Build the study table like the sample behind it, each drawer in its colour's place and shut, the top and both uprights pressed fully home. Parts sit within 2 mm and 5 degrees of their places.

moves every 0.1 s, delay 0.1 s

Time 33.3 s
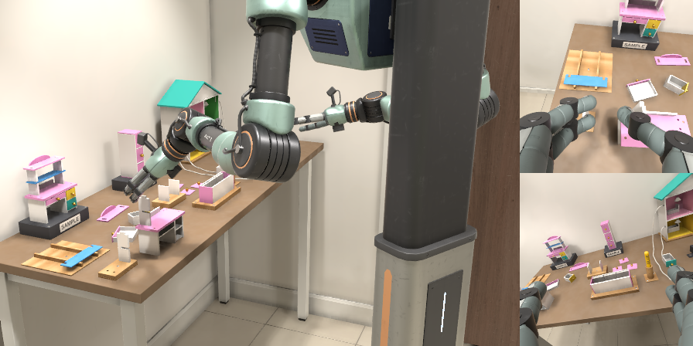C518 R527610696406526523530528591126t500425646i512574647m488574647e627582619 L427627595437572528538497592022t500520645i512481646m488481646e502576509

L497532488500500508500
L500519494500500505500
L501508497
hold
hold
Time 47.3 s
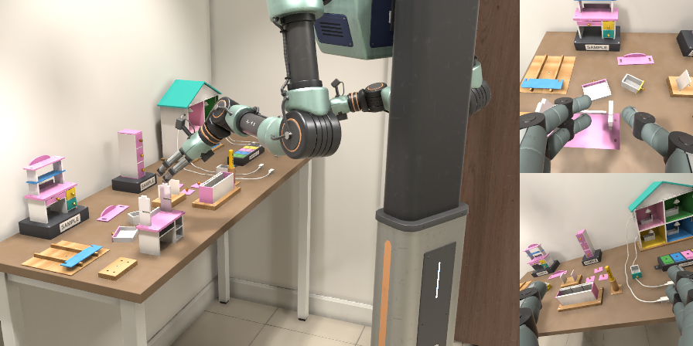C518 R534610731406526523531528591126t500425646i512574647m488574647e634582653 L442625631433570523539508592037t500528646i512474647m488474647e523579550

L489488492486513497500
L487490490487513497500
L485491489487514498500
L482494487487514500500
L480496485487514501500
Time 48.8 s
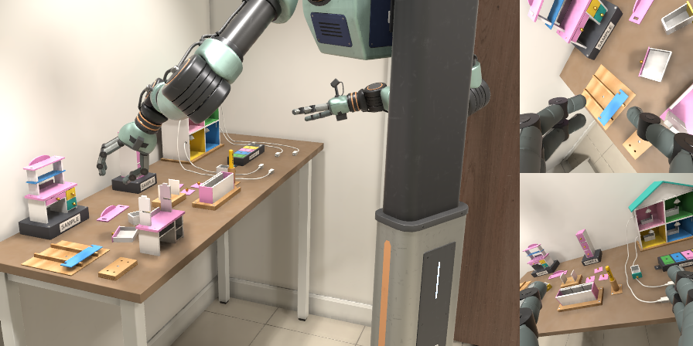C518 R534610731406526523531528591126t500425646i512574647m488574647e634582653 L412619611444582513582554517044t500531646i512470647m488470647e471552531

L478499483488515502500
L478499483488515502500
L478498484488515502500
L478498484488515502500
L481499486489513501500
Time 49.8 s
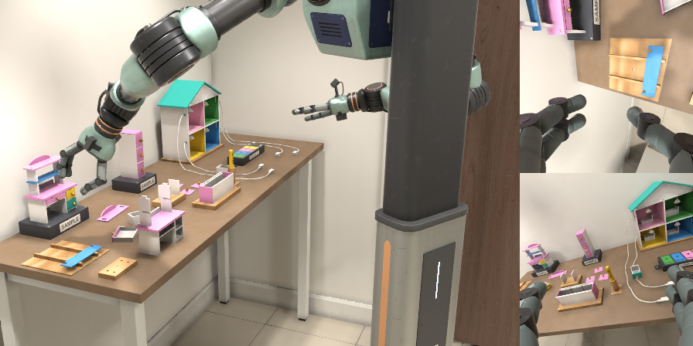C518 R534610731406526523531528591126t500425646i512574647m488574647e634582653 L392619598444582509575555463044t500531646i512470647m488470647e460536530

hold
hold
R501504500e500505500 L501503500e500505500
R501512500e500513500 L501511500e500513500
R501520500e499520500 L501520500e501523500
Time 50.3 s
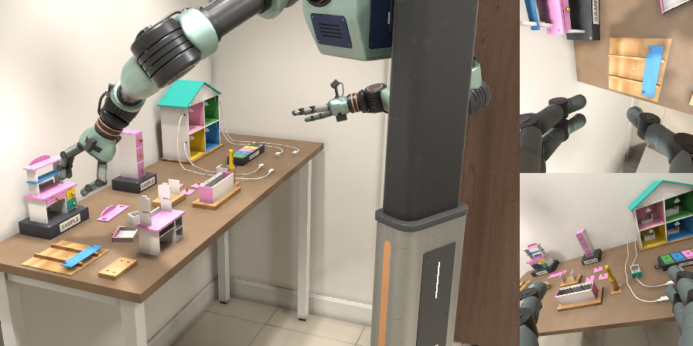C518 R534612731406526523531528591126t500425646i512574647m488574647e634583653 L392620598444582509575555464044t500531646i512470647m488470647e460537530

R501525500e499523500 L501525500e504530500
R501526500e498523500 L501525500e504530501
R501523499e499522500 L501522500e502525500
R501520499e500522500 L502520499e499521500
R502513499e502521500 L502513499e494510499
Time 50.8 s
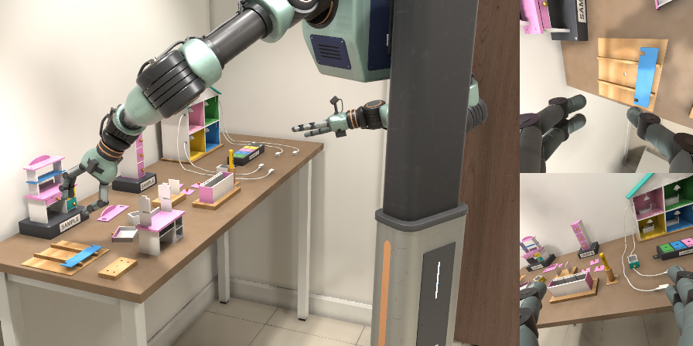C518 R534624731406526523531528591126t500425646i512574647m488574647e633594653 L392633598444582509575555464044t500531646i512470647m488470647e461550530

R502506500
L501499500
hold
hold
hold
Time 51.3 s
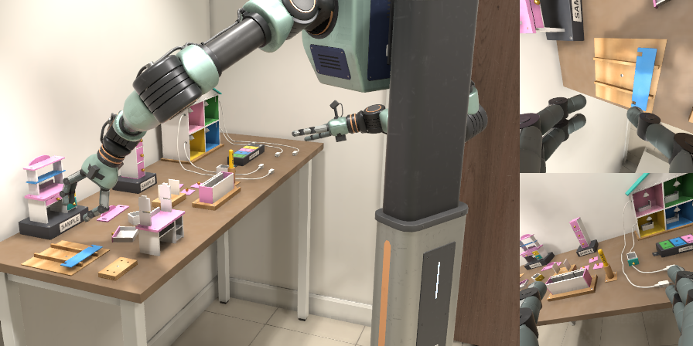C518 R534627731406526523531528591126t500425646i512574647m488574647e634599653 L392636598444582509575555464044t500531646i512470647m488470647e459553530

L500506500499500494500
L499512500498500487500
L499516500498499483500
L499518500497500481500
L499519500497500480500
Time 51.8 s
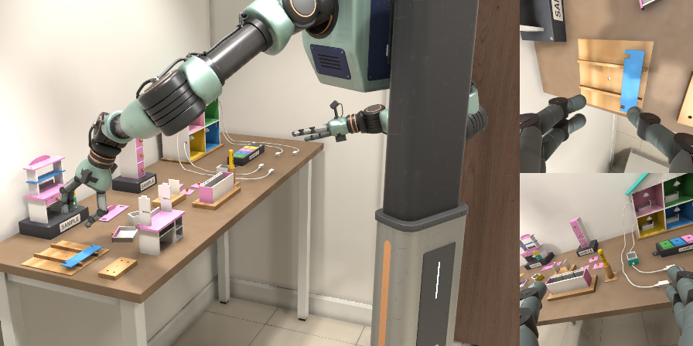C518 R534627731406526523531528591126t500425646i512574647m488574647e634599653 L392642598460591506584539463044t500531646i512470647m488470647e461560534

L499519501497500481500
L499519501497500481500
L499518501498500482500
L500514500498500486500
L501509500498501490500
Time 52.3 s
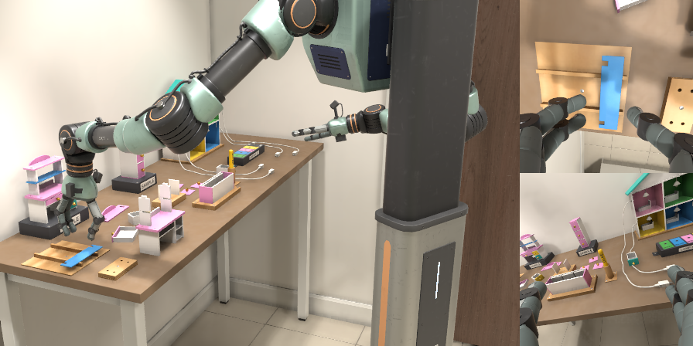C518 R534627731406526523531528591126t500425646i512574647m488574647e634599653 L392653599495600501592505462044t500531646i512470647m488470647e459574555

hold
L501500499
L501499498
hold
hold
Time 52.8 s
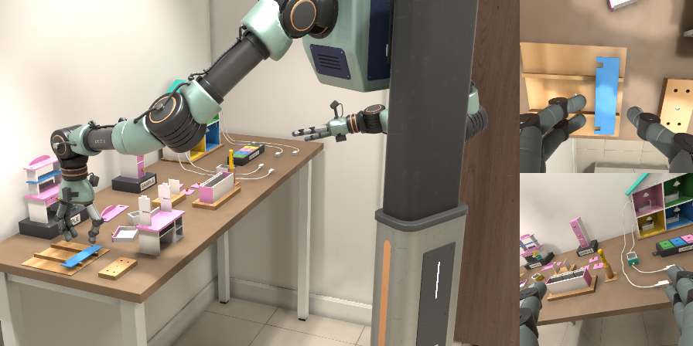C518 R534627731406526523531528591126t500425646i512574647m488574647e634599653 L392654598500600500592500461044t500531646i512470647m488470647e459575559

hold
hold
L502499501
hold
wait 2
L501512498500499499500
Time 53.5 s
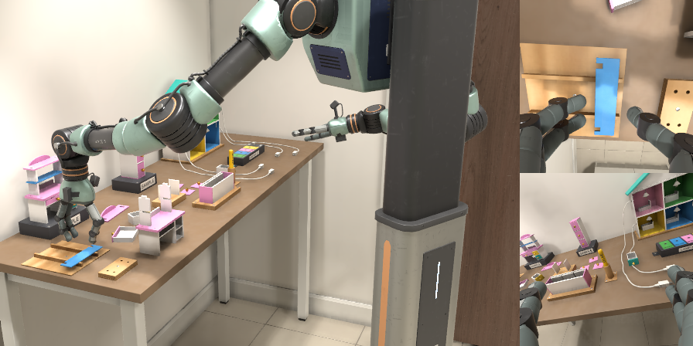C518 R534627731406526523531528591126t500425646i512574647m488574647e634599653 L392654599499600500592501461044t500531646i512470647m488470647e459575559

L501524498
L502528499
L501522500
L501512500
hold
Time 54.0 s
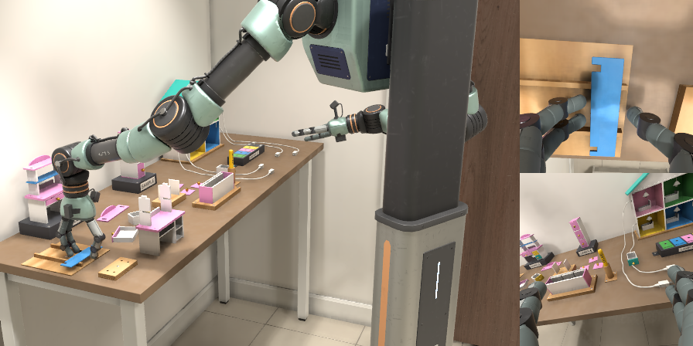C518 R534627731406526523531528591126t500425646i512574647m488574647e634599653 L392665598501600500592499462044t500531646i512470647m488470647e459578566

hold
hold
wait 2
Lt500495500i500505500m500506500
hold
Lt500495500i500505500m500506500
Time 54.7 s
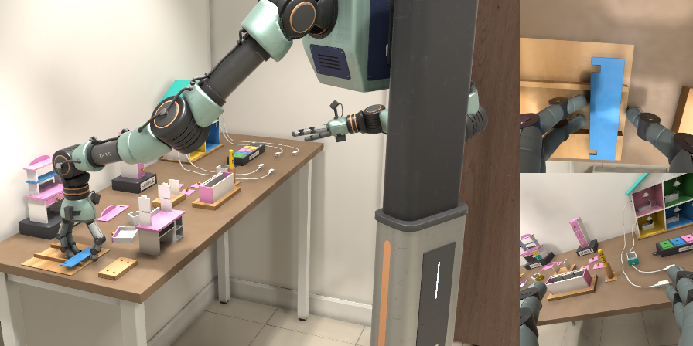C518 R534627731406526523531528591126t500425646i512574647m488574647e634599653 L392666598500600500592500462042t500530646i512471647m488471647e459578567

Lt500495500i500505500m500506500
Lt500495500i500505500m500506500
Lt500495500i500505500m500506500
Lt500499499i500501499m500502499
Lt500495498i500503499m500504498
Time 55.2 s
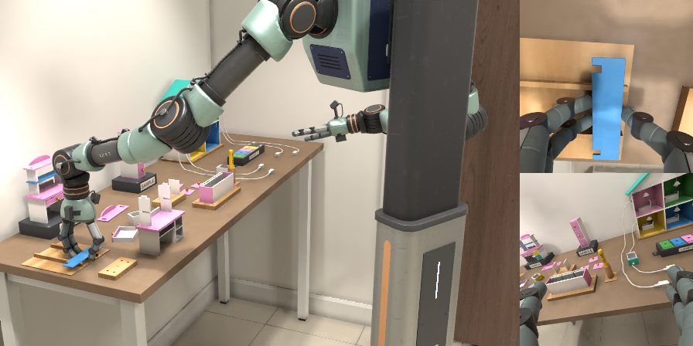C518 R534627731406526523531528591126t500425646i512574647m488574647e634599653 L392666598500600500592500462029t500524646i512478647m488479647e459578567

Lt500493498i500504499
hold
Li500504499m500504499
Lt500495499m500505499
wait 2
L501488499
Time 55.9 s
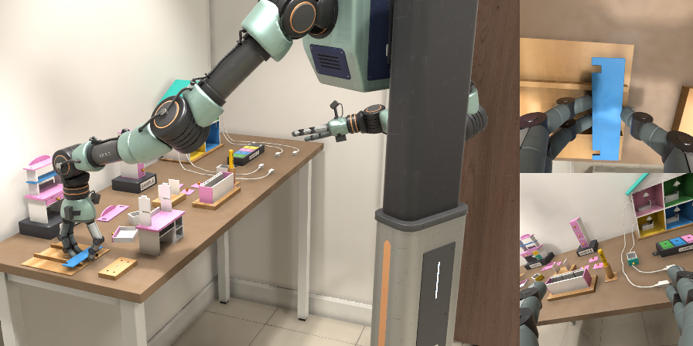C518 R534627731406526523531528591126t500425646i512574647m488574647e634599653 L392666598500600500592500462028t500524646i512478647m488478647e459578567

L501476499
L501463499
L501454499
L502448500
L505447501501500500500
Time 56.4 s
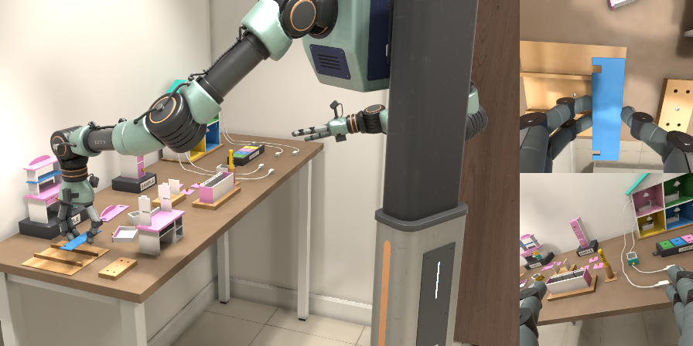C518 R534627731406526523531528591126t500425646i512574647m488574647e634599653 L392652598500600500592500461028t500524646i512478647m488479647e458574558

L514448503
L526454506501500501500
L538467510
L547479513500501500500
L553488515
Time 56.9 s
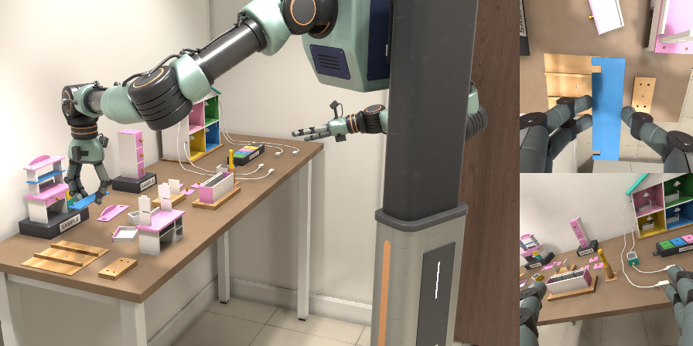C518 R534627731406526523531528591126t500425646i512574647m488574647e634599653 L401629601498600501592502461028t500524646i512478647m488479647e454557541

L554495516
L553498515
L552499515501500500500
R501499499 L553499515
L552501515
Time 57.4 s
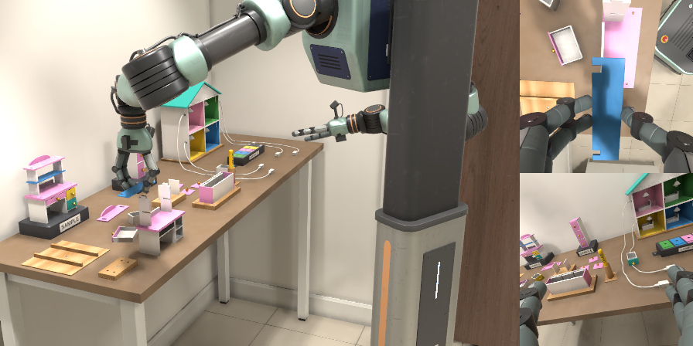C518 R534627731406526523531528591126t500425646i512574647m488574647e634599653 L429626608498600501592502460028t500524646i512478647m488479647e454549534

L544507516
L538513518501501501500
L520520516
L495526512
L483529508
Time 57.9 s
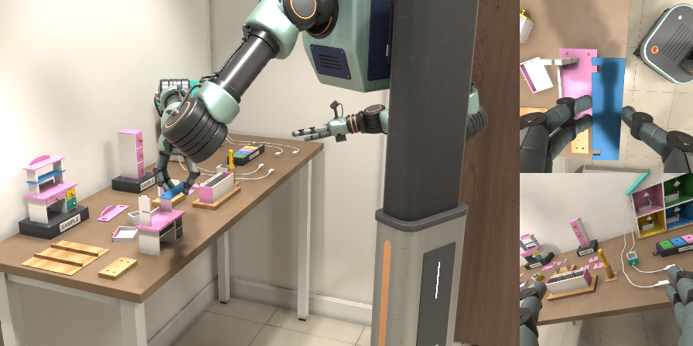C518 R534627731406526523531528591126t500425646i512574647m488574647e634599653 L449632617497600502591504460028t500524646i512478647m488479647e474580541

L485525505
L492516502
hold
hold
hold
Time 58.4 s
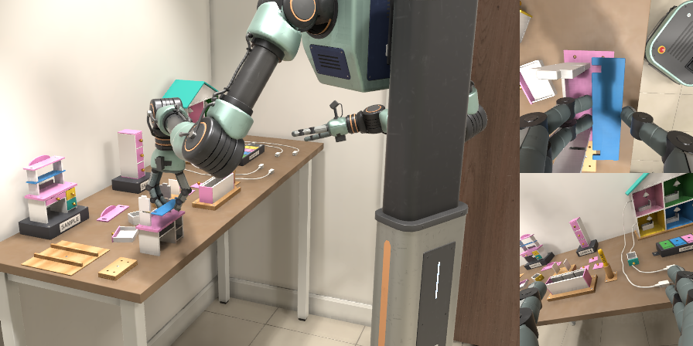C518 R534627731406526523531528591126t500425646i512574647m488574647e634599653 L443642619497600502591503460028t500524646i512478647m488479647e478585546

hold
L498500500500500499500
L495500502
L492499503
L491499503
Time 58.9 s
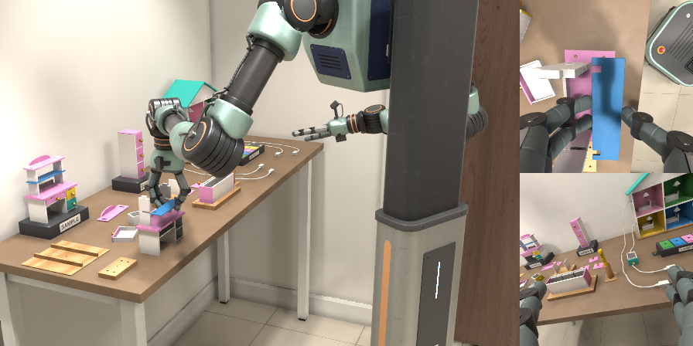C518 R534627731406526523531528591126t500425646i512574647m488574647e634599653 L442642620498600502591502460028t500524646i512478647m488479647e477585547

L492499503
L494499502
L494499502
L494499502
L494499502
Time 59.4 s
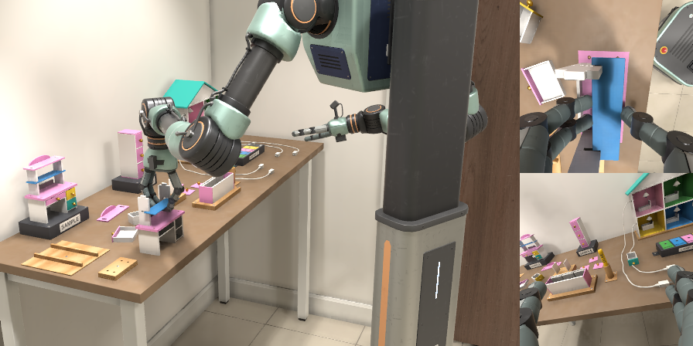C518 R534627731406526523531528591126t500425646i512574647m488574647e634599653 L438642621498600502591502460028t500524646i512478647m488479647e476585550

L496499502
L498499500
hold
hold
hold
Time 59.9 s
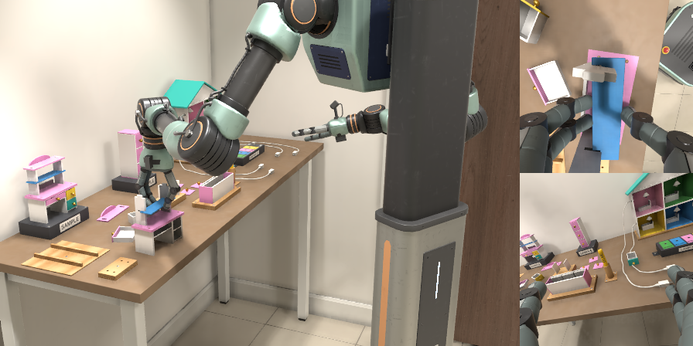C518 R534627731406526523531528591126t500425646i512574647m488574647e634599653 L436642622498600502591502460028t500524646i512478647m488479647e475586551

L501499498499506500500
L501499498499511500500
L499499500500509500500
L497499501
L496499502
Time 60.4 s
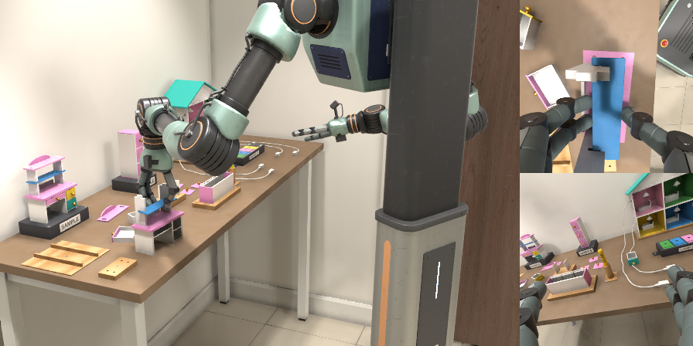C518 R534627731406526523531528591126t500425646i512574647m488574647e634599653 L436642622498600501587502450028t500524646i512478647m488479647e475586551

L497499502
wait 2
L501499499
hold
Lt500495498i500503499m500503499
Lt500498500i500501500m500501500
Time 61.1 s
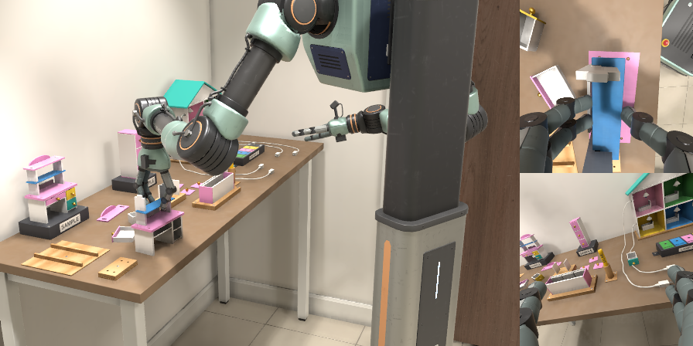C518 R534627731406526523531528591126t500425646i512574647m488574647e634599653 L434642623498600501586502450028t500524646i512478647m488479647e474586553

Lt500501500i500499500m500499500
Lt500502500i500498500m500498500
Lt500504500i500496500m500497500
Lt500505500i500495500m500496500
Lt500506500i500494500m500493500
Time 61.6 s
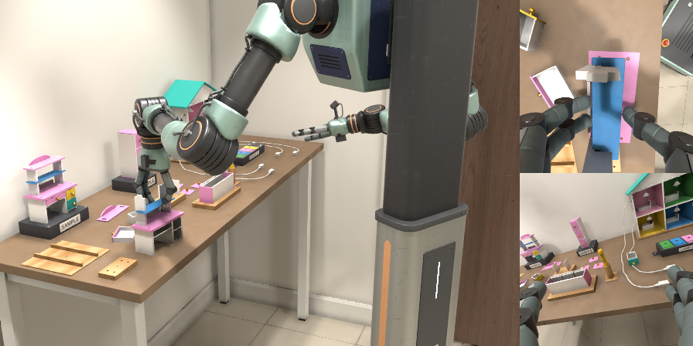C518 R534627731406526523531528591126t500425646i512574647m488574647e634599653 L434642623498600501586502450034t500527646i512475647m488476647e474586553

hold
hold
hold
hold
L502499499
L503499498
